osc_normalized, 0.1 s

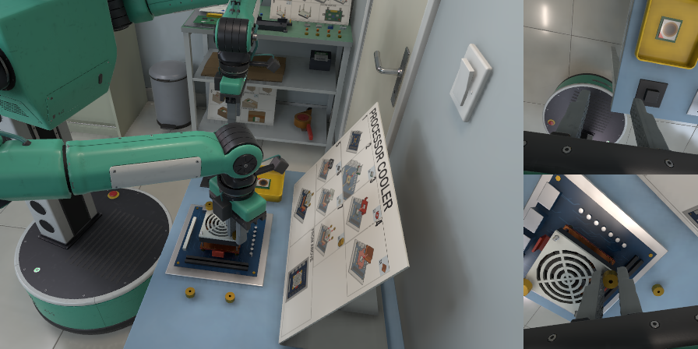R 697 -225 78, 0 -1 -100, 90 -44 0, 16. L 552 72 139, 0 -1 -100, 25 -97 1, 48. Camera 909 -685 675, -26 71 -66, 93 37 4

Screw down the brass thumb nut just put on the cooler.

[0.000, 0.000, 0.000, 0.000, 0.000, 0.000, 0.82, 0.000, 0.000, 0.000, 0.000, 0.000, 0.000, 0.12]
